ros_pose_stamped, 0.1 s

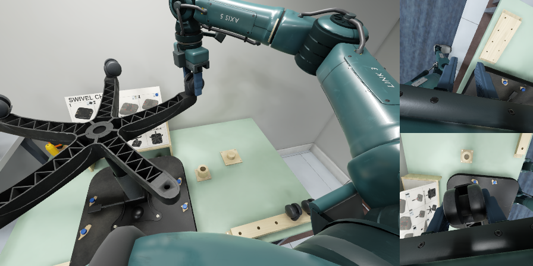R 548 -192 511, 0 -5 -100, -99 -17 1, 47. L 198 473 336, 0 0 -100, 100 0 0, 30. Base. Head -22 44. Camera 106 -31 765, 67 -28 -69, -38 -92 0
right_pose: {position: {x: 0.5480, y: -0.1922, z: 0.5110}, orientation: {x: 0.764, y: -0.645, z: 0.017, w: 0.019}}
right_gripper: {position: 0.0475}
left_pose: {position: {x: 0.1977, y: 0.4728, z: 0.3356}, orientation: {x: 0.707, y: 0.707, z: 0.001, w: 0.000}}
left_gripper: {position: 0.0298}
base: {forward: 0.0000, left: 0.0000, turn_left: 0.000}
head: {pan: -0.391, tilt: 0.763}

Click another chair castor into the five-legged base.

right_pose: {position: {x: 0.5486, y: -0.1915, z: 0.5128}, orientation: {x: 0.761, y: -0.648, z: 0.019, w: 0.010}}
right_gripper: {position: 0.0378}
left_pose: {position: {x: 0.1977, y: 0.4726, z: 0.3355}, orientation: {x: 0.707, y: 0.707, z: 0.001, w: 0.000}}
base: {forward: 0.0001, left: 0.0001, turn_left: 0.000}
head: {pan: -0.389, tilt: 0.764}
